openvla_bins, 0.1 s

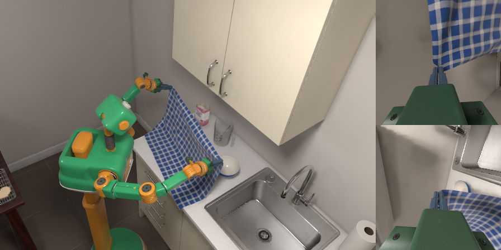R 160 182 1697, 67 -13 73, -32 84 44, 1. L -109 -228 2084, 68 2 73, -54 70 48, 2. Camera 1597, 7 -72 -69

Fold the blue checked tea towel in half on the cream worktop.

128 137 138 128 128 128 0 131 135 139 124 123 132 0
